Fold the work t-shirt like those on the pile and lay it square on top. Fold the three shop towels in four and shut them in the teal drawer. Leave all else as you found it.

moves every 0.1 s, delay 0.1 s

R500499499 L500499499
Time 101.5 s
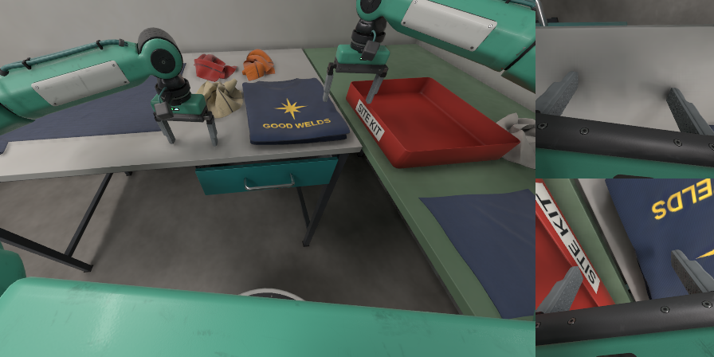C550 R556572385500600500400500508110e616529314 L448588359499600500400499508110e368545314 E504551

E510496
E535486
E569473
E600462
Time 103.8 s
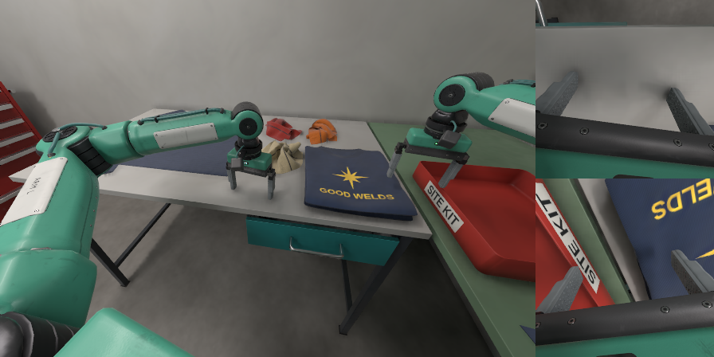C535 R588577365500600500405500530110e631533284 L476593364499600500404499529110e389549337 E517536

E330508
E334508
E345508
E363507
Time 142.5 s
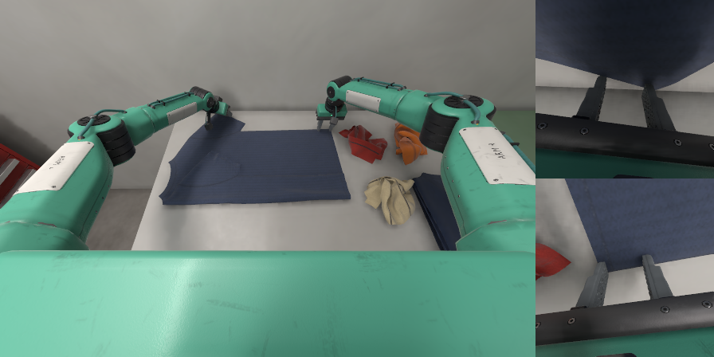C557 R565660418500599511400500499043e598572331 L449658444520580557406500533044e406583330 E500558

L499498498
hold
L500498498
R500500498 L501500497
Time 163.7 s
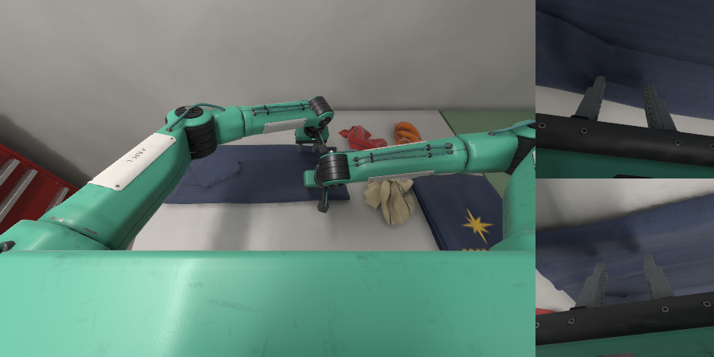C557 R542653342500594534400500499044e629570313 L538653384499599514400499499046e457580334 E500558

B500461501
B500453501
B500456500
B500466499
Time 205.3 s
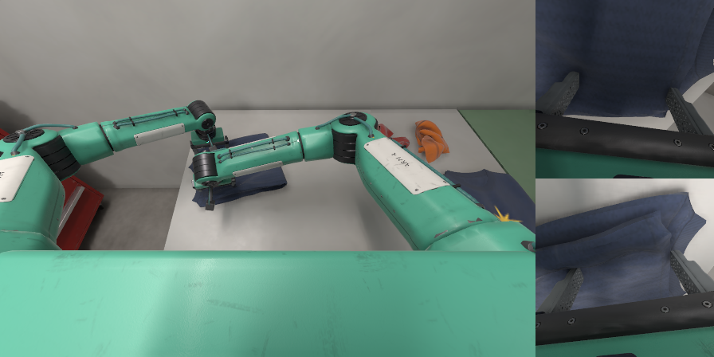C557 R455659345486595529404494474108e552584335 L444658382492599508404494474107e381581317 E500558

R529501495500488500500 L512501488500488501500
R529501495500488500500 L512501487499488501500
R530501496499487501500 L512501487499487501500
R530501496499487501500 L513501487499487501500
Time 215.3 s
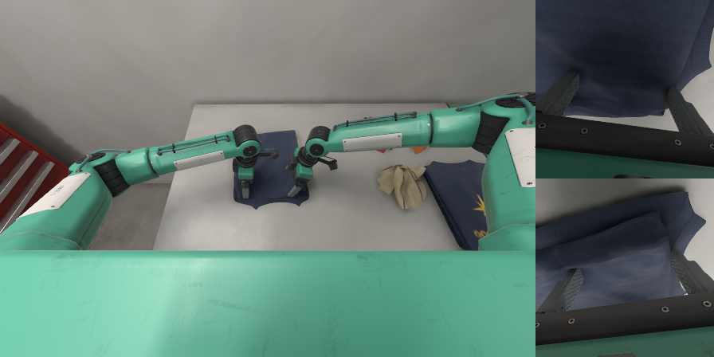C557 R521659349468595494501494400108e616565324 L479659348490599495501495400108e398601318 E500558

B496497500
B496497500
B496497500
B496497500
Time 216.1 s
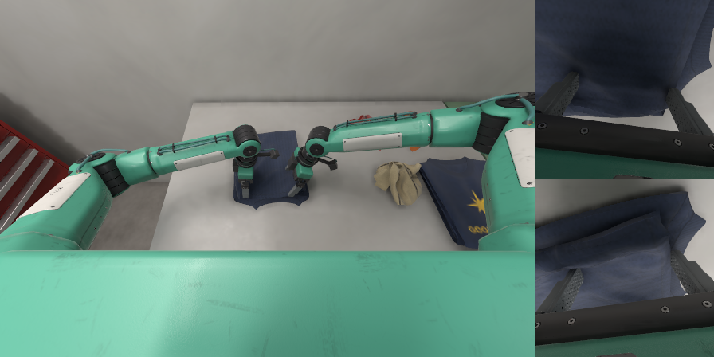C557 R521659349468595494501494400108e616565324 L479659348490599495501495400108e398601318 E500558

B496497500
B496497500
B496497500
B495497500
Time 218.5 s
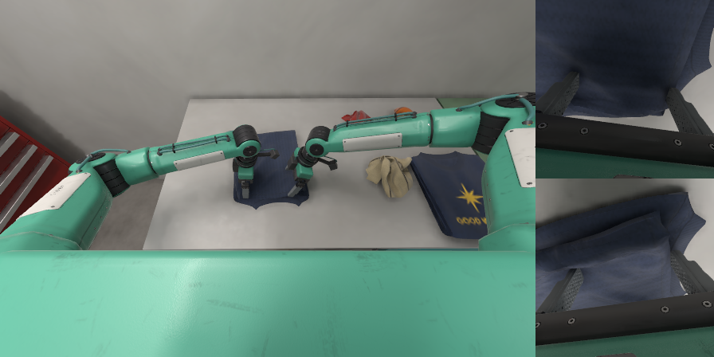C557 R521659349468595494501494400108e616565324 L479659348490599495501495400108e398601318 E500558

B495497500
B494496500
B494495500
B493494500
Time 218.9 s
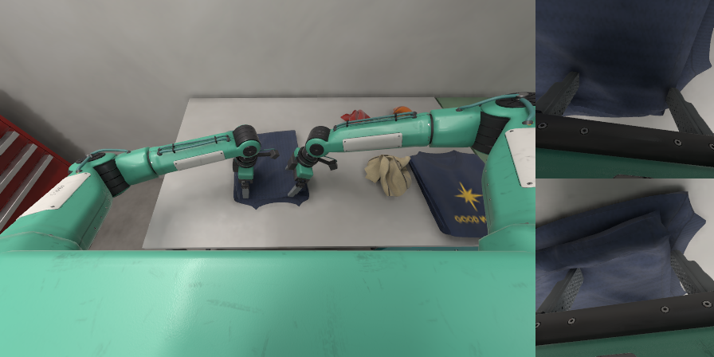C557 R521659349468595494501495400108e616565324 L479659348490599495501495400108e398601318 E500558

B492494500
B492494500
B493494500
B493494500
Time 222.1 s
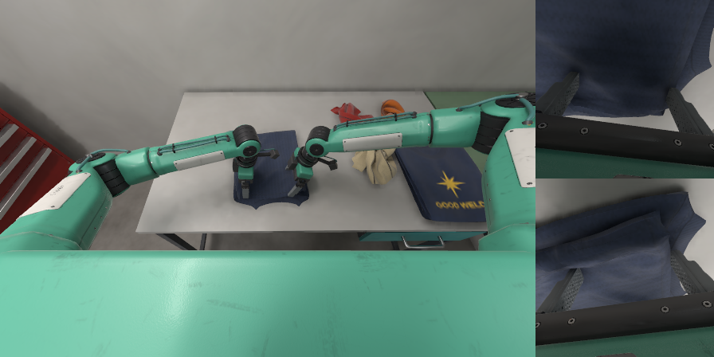C557 R521659349468595494501494400108e616565324 L479659348490599495501495400108e398601318 E500558

B495497500
B496497500
B496497500
B496497500
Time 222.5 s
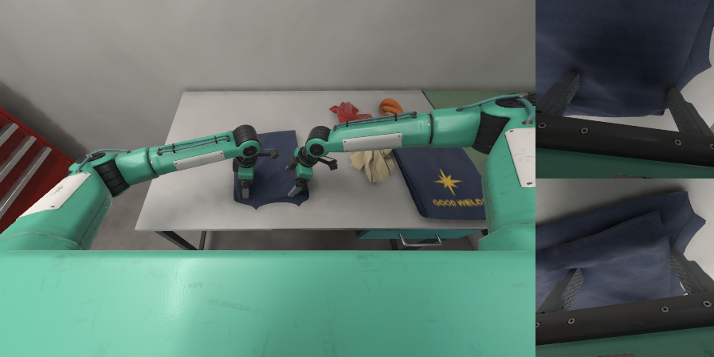C557 R521659349468595494501495400108e616565324 L479659348490599495501495400108e398601318 E500558

B496497500
B496497500
B496497500
B496497500
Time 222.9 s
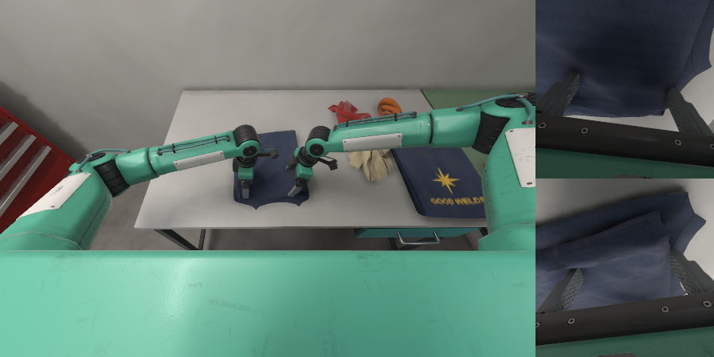C557 R521659349468595494501494400108e616565324 L479659348490599495501495400108e398601318 E500558

B496497500
B496497500
B497497500
B497498500
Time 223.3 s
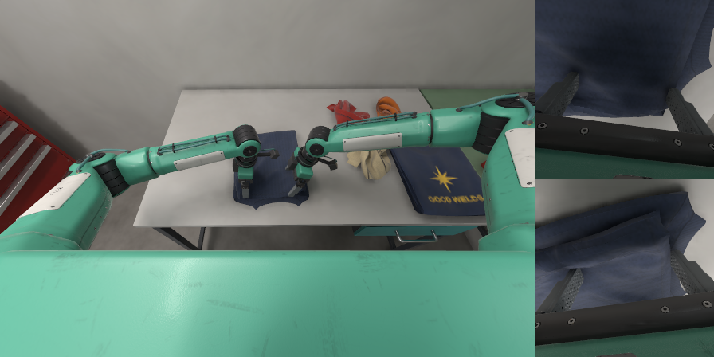C557 R521659349468595494501494400108e616565324 L479659348490599495501495400108e398601318 E500558

B497498500
B497498500
hold
B498498500
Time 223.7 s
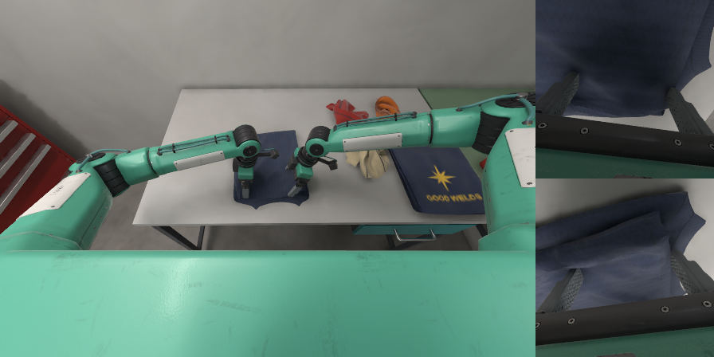C557 R521659349468595494501494400108e616565324 L479659348490599495501495400108e398601318 E500558

hold
B498499500
B498499500
hold
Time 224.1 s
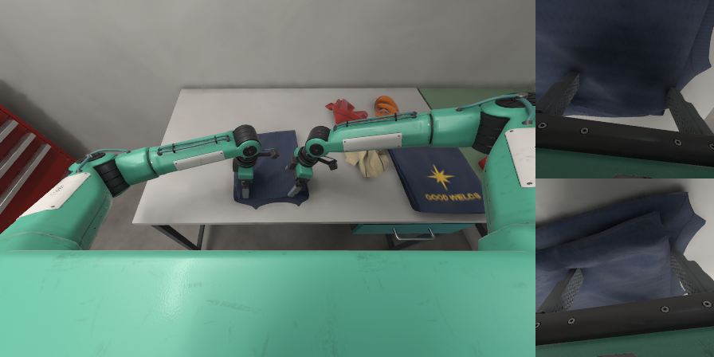C557 R521659349468595494501494400108e616565324 L479659348490599495501495400108e398601318 E500558

hold
hold
hold
B499499500
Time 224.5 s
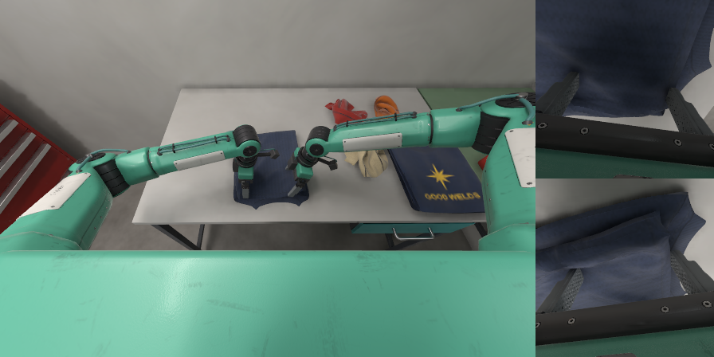C557 R521659349468595494501494400108e616565324 L479659348490599495501495400107e398601318 E500558

B497498500
B496497500
B494496500
B493495500
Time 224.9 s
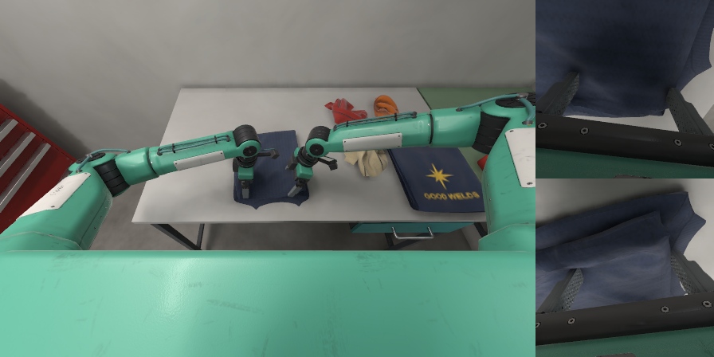C557 R521659349468595494501494400108e616565324 L479659348490599495501495400108e398601318 E500558

B493494500
B493494500
B492494500
B492494500
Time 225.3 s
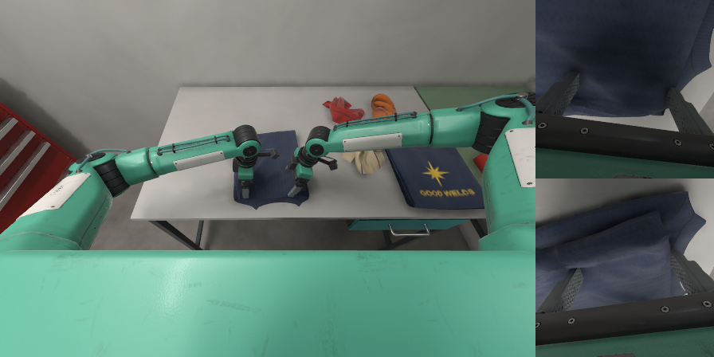C557 R521659349468595494501494400108e616565324 L479659348490599495501495400108e398601318 E500558

B492494500
B493495500
B495496500
B496497500
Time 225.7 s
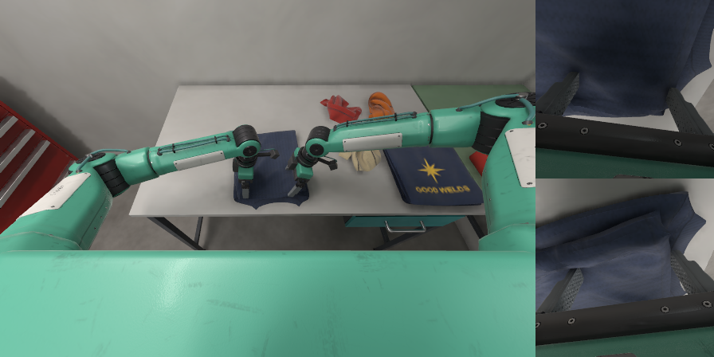C557 R521659349468595494501494400108e616565324 L479659348490599495501495400108e398601318 E500558

hold
B499499500
hold
hold
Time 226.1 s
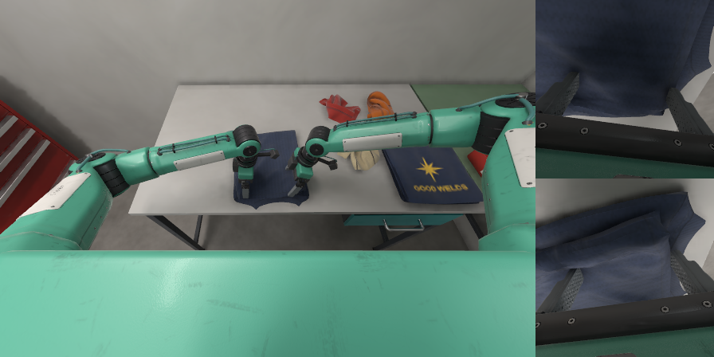C557 R521659349468595494501494400108e616565324 L479659348490599495501495400108e398601318 E500558

B499500500
B499499500
B499499500
B498499500
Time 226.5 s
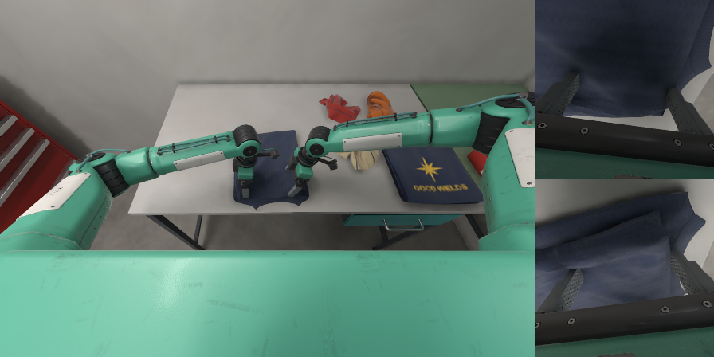C557 R521659349468595494501494400108e616565324 L479659348490599495501495400108e398601318 E500558

B498498500
B498498500
B498498500
B497498500
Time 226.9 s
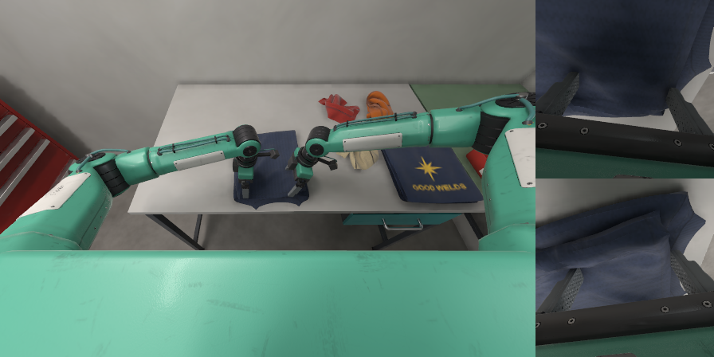C557 R521659349468595494501494400108e616565324 L479659348490599495501495400108e398601318 E500558

B497498500
B497498500
B497498500
B496497500
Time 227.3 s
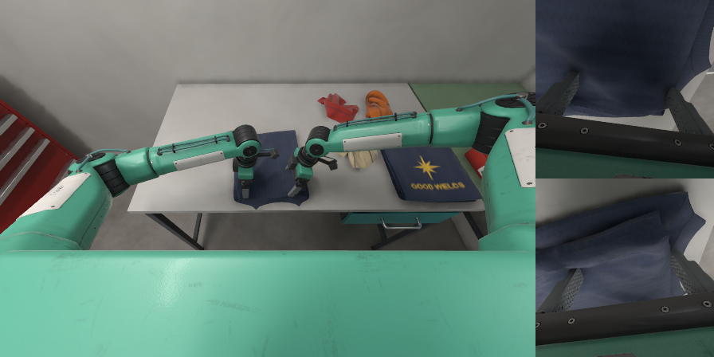C557 R521659349468595494501495400108e616565324 L479659348490599495501495400108e398601318 E500558

B496497500
B496497500
B496497500
B496497500
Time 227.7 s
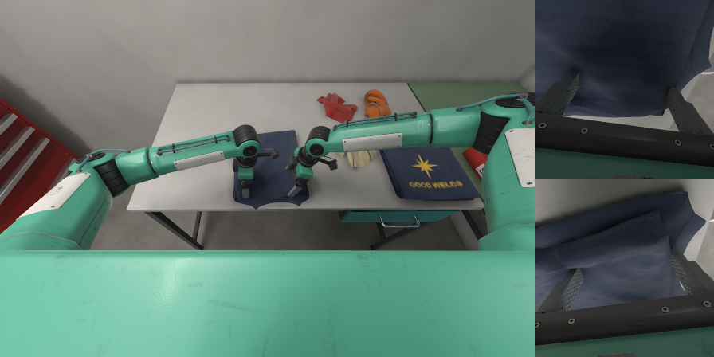C557 R521659349468595494501494400108e616565324 L479659348490599495501495400108e398601318 E500558

B496497500
B496497500
B496496500
B496496500
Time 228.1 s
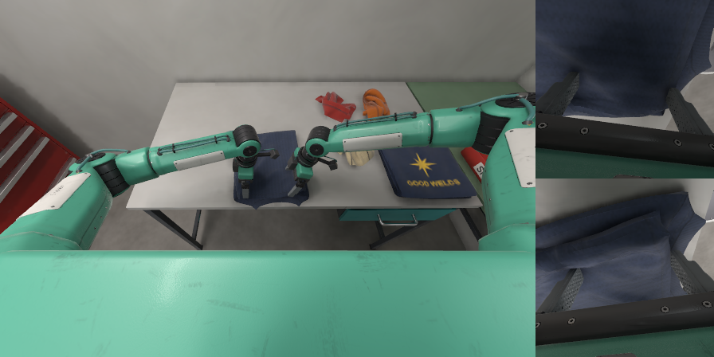C557 R521659349468595494501494400108e616565324 L479659348490599495501495400108e398601318 E500558

B495497500
B495497500
B496497500
B496497500
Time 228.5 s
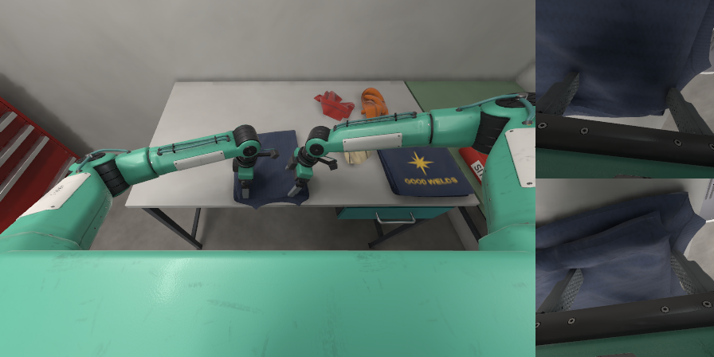C557 R521659349468595494501494400108e616565324 L479659348490599495501495400108e398601318 E500558

B496497500
B496496500
B496496500
B496497500
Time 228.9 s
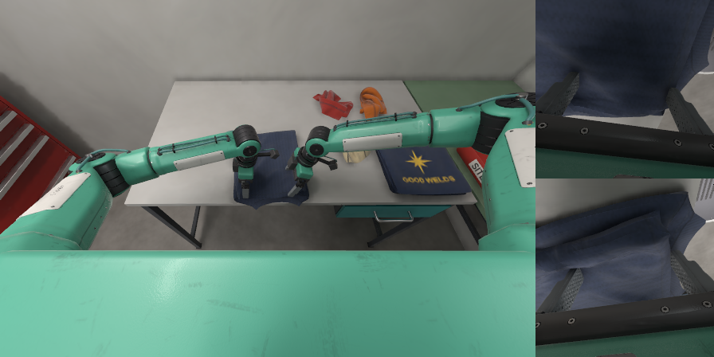C557 R521659349468595494501494400108e616565324 L479659348490599495501495400108e398601318 E500558

B496497500
B496497500
B496498500
B497498500
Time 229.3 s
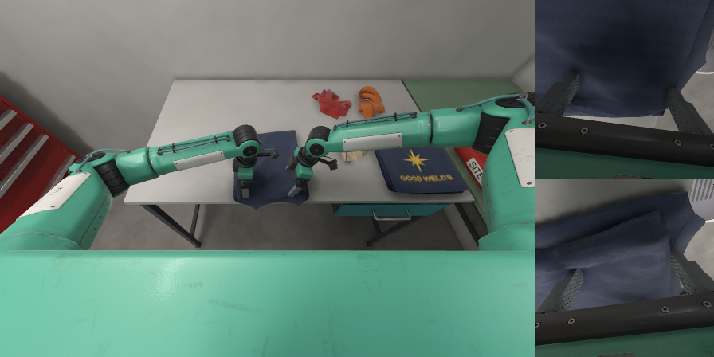C557 R521659349468595494501494400108e616565324 L479659348490599495501495400108e398601318 E500558

B497498500
B497497500
B497498500
B498498500
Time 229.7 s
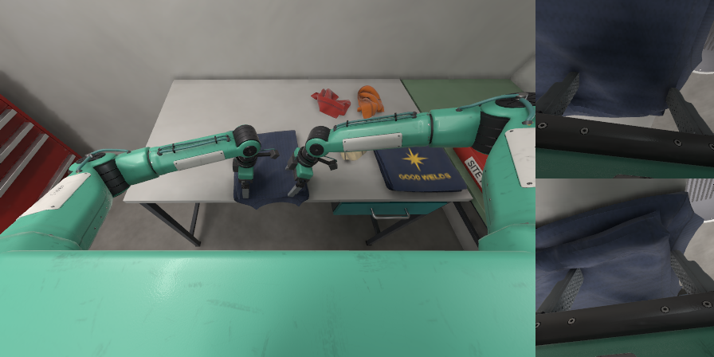C557 R521659349468595494501494400108e616565324 L479659348490599495501495400108e398601318 E500558

B498498500
B498498500
hold
B499499500
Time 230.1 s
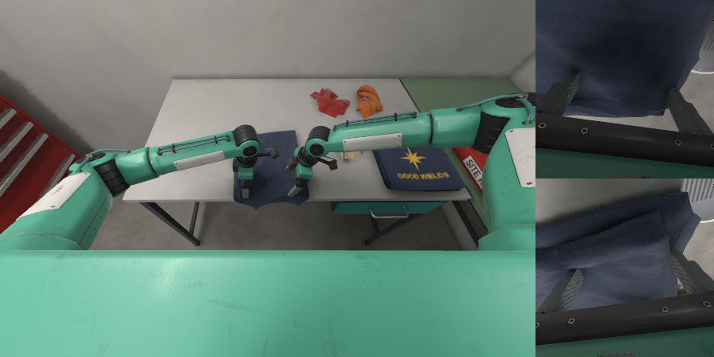C557 R521659349468595494501494400108e616565324 L479659348490599495501495400108e398601318 E500558

B499499500
hold
B499500500
hold
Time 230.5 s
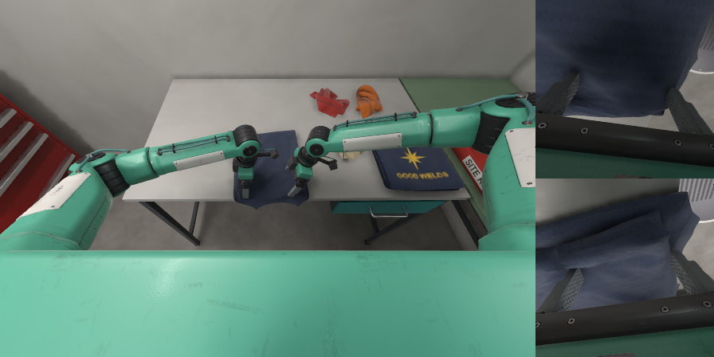C557 R521659349468595494501494400108e616565324 L479659348490599495501495400108e398601318 E500558

B493495500
B486489500
B483487500
L502501495498500501500 B489492500
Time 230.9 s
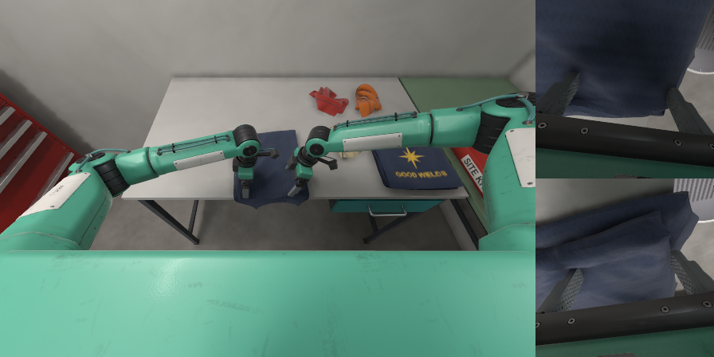C557 R521659349468595494501494400108e617565323 L480659347491599495501495400108e399601317 E500558

hold
hold
hold
hold
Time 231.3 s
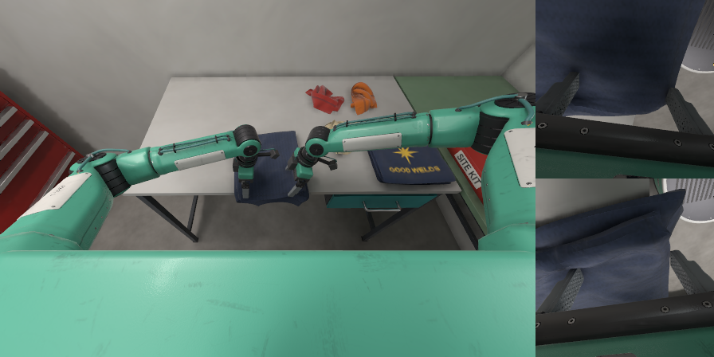C557 R521659350468595494501494400108e616565324 L479659348490599494501494400107e398601319 E500558

L500501497
hold
hold
R500499499500500500500 L499499499500500500500
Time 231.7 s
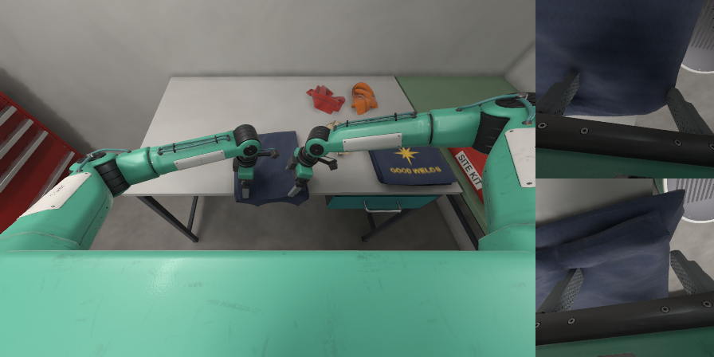C557 R521659349468595494501494400108e616565324 L479659348490599494501494400108e398601318 E500558

R500499499 L500499499
hold
hold
hold
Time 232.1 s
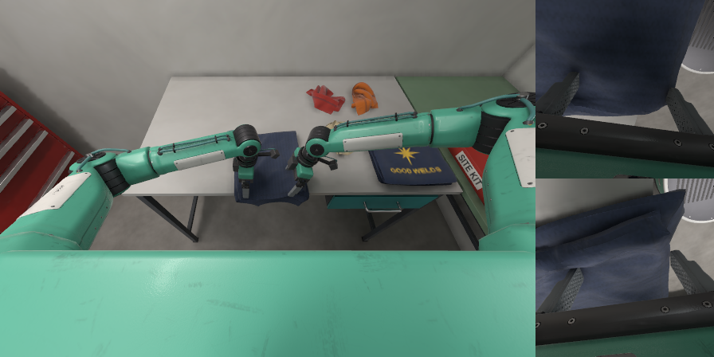C557 R521659349468595495501495400108e616565324 L479658348490599495501495400107e398601318 E500558

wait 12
R499500498
R499501496500501500500 L499501498500501500500
R499501493500502500500 L498501496500502500500
R499501491499503500500 L498500495499503500500
R498501491499504500500 L498500495499503500500
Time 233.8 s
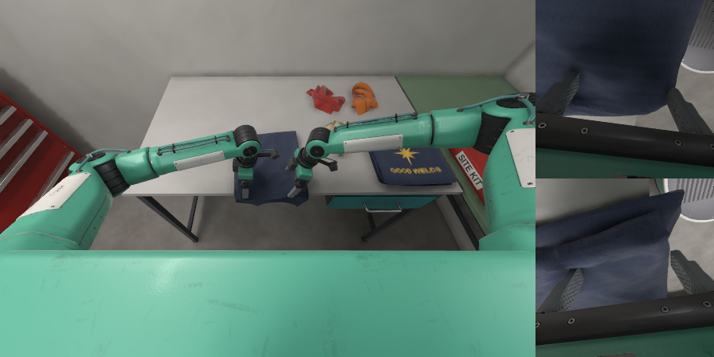C557 R521659348468595495500495400108e616565323 L479658348490599495499495400108e398601318 E500558

R498501491499503500500 L498501495499504500500
R498501491499503500500 L498501495
R498501491499503500500 L499501495500503500500
R499501493 L499501495
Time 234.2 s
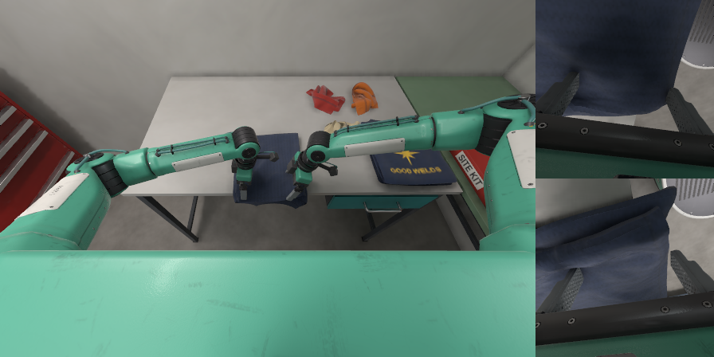C557 R520659345468595497495495400108e617565323 L478658346490599495495495400108e397601318 E500558

L499500497499501500500
R500501497 L500500498
hold
hold
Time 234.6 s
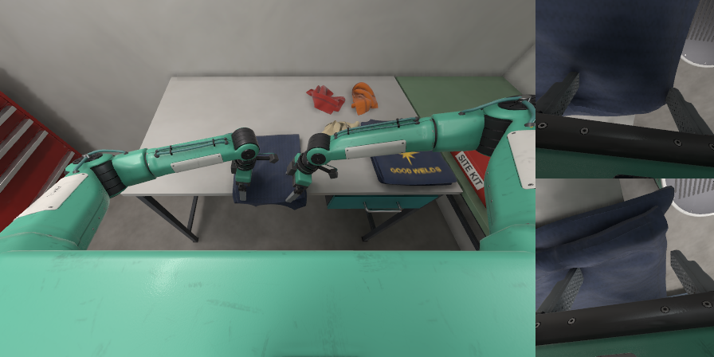C557 R520659344467595497494495400108e617565323 L478659346489599496493495400107e396601318 E500558

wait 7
R500494498 L500494498
R500487498499500499496 L500486498499500500496
R499480497 L500479497
R499477496 L499477495500501500500
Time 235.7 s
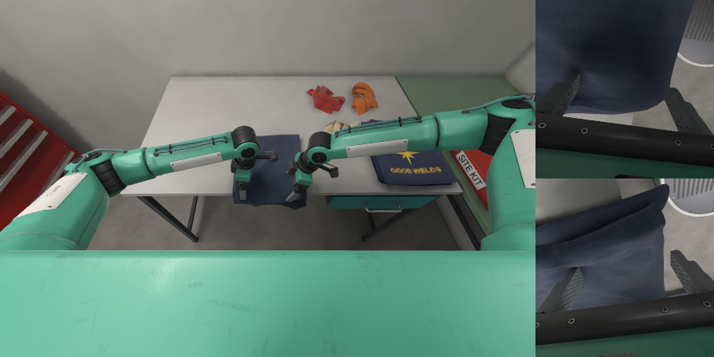C557 R520657343468595497494494400105e618564323 L478656345489599495493494400104e396600318 E500558

R500483496501500499500 L499483496500503500500
R500492497501500498500 L499492498501505500500
R501496499502500497500 L499497499501507500500
R501496499502500497497 L499497500501509499497
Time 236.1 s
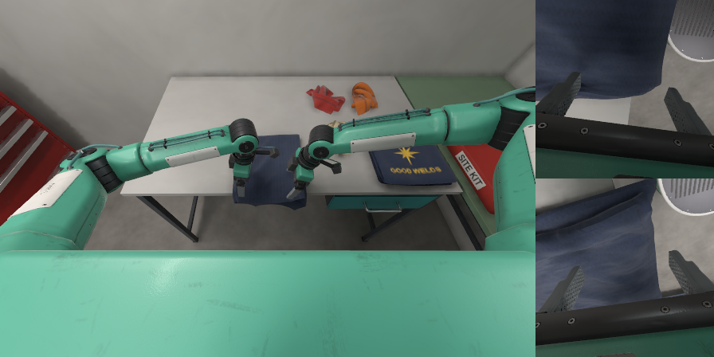C557 R520650342469595497494495400104e619560323 L478649344489599496489495401104e395598319 E500558

R500496498502499496500 L499496499501511499500
R500495497503499496500 L499496498502512499500
R501494497504499495500 L498495498502514499500e496491502
R501494497504500494496 L498494498502516499497
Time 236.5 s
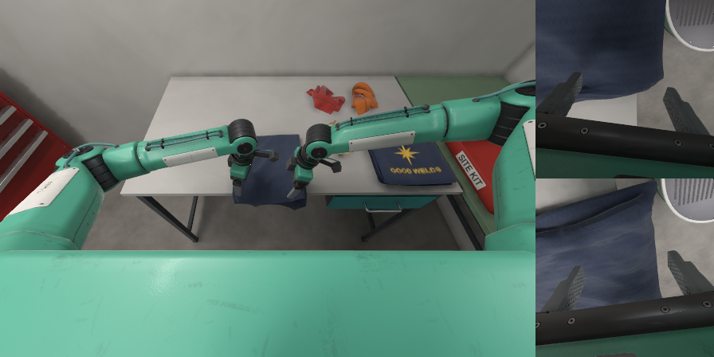C557 R520648342475597501494499400101e617558324 L478648344490600499474497404101e394596319 E500558

R501495496504499494500 L499494497502517499500
R501495495504499493500e490490507 L499495497503517499500
R501495495504499493500e488488508 L499495497503518499500
R501495495504499493496e488493507 L499495496502519499496
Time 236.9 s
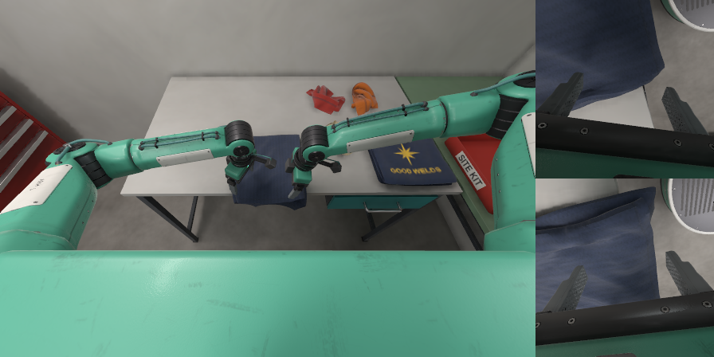C557 R521646341483598506496506400097e614554326 L477646343492600505451500413098e391593319 E500558

R502496495504499493500e490494506 L499495496502518499500
R502497494504499493500 L499496496503518499500
R502497494505499493500 L499496496503518499500
R501498494505499494496 L499497495502518500496
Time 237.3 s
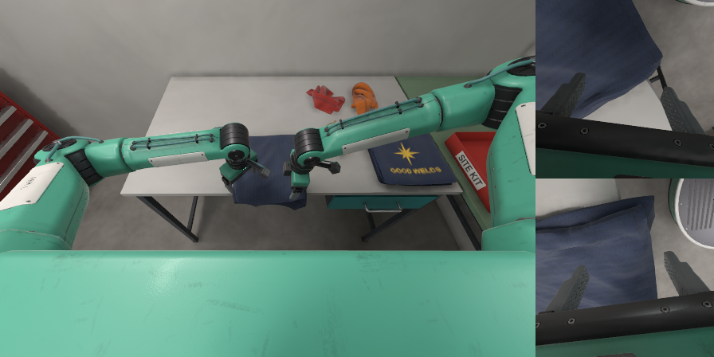C557 R521645339493599512498512401093e609551329 L477645342495599510429504430094e388590319 E500558

R501499495505499496500 L500497496502518500500
R501499494506500497500 L500498495503518501500
R502499493508500498500 L499498495503518503500e498493502
R501500492508500500500 L499498494504517504500e500491504
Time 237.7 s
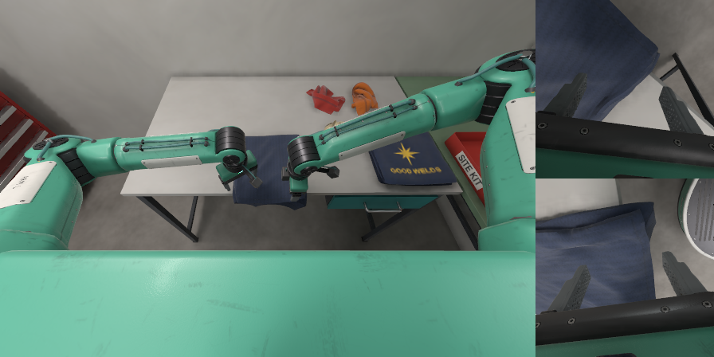C557 R522644337500598520500520402089e605550331 L477644341498599514412505452090e386588318 E500558

R500501491508500500500 L500498494504517504500e501492504
R501501490508500500500 L500499493504517504497e501494503
R501501489508500500500 L499498493504517505500
R501502489508500500497 L499498493504517505500
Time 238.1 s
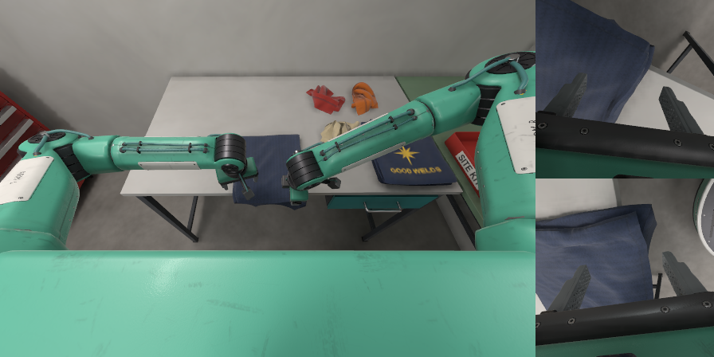C557 R522645333500595532500532405089e604552331 L476643338497598520403502476086e386585320 E500558

R501502488508500500500 L500499492504518505500
R501502488508500500500e494509503 L500499492504517504500
R501503488508500500500e492508504 L500498492504517504500
R501503488508500500500 L500498492504517505500
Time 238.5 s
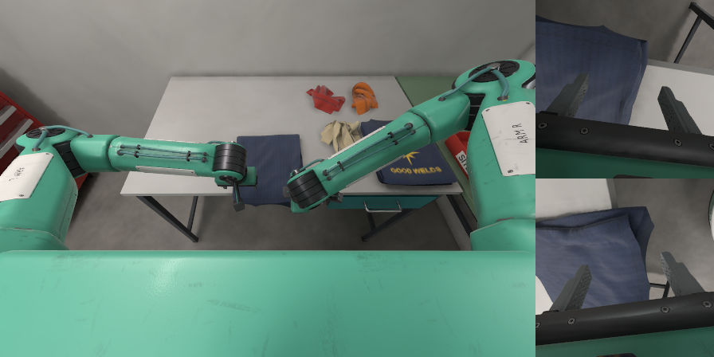C557 R523646329500590543500543410086e601556332 L476643336496596527400495502087e386582321 E500558

R501503489508500500500 L500499491504518505500
R501502490508500500500 L500499491504517505497e500491503
R501503489508500500500 L500498491504517505500
R501503490507500500500 L501498491503516504500
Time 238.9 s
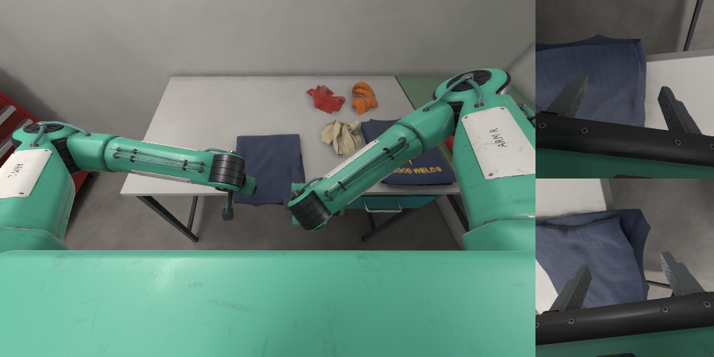C557 R523647324500585553500553415086e597561334 L476642332497594533405487527085e386579322 E500558

R501501494504500500500 L501499494502510502500e496513493
L500499498e493530485
Le495537482
Le498537481
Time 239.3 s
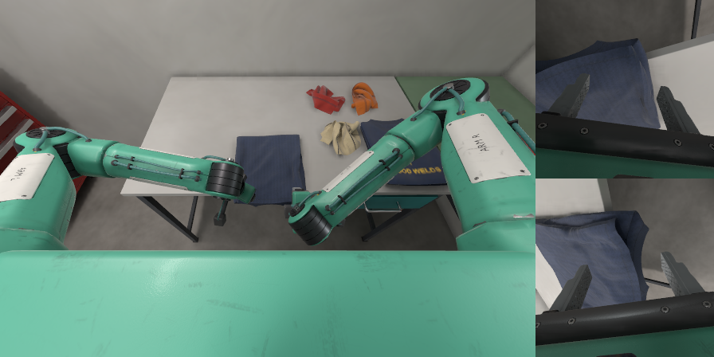C557 R523648322500581559500559419086e594565334 L476642330499593537411483542084e385584319 E500558

Le500537480
R500500499 L500500500e502536479
Le503536478
Le506535478
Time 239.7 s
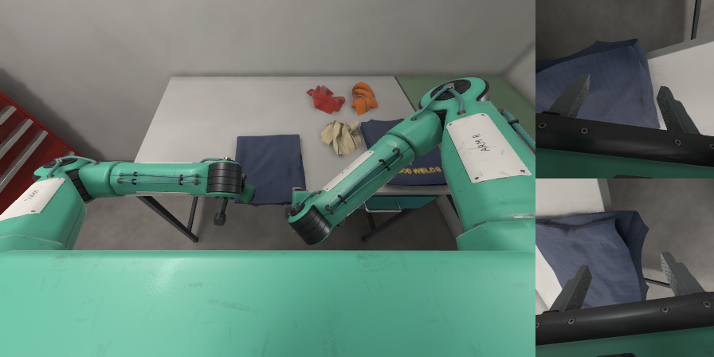C557 R523648322500581559500559419086e594565334 L476642330499593536411483542084e385600311 E500558

L500499499e508534478
Le510533476
Le511532475
Le514531475
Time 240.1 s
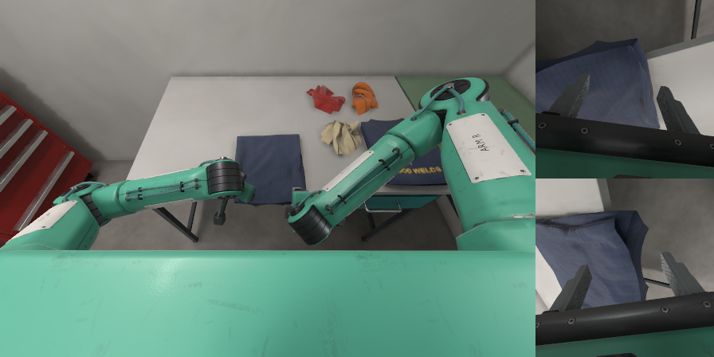C557 R523648322500581559500559419086e594565334 L476642330499593536411483542084e388615301 E500558

L500500500e516531475
Le517529475
L499499499501500501500e519528474
L500499499e522527473
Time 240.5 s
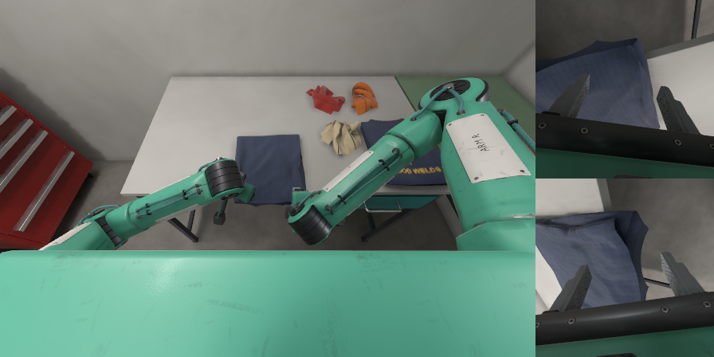C557 R523648322500581559500559419086e594565334 L476642331499593536411483542084e394628290 E500558

Le523525473
Le524523474
R500500498502500500500 L499500498502502502500e516516481
R501501495505500500500 L499499494505508505500
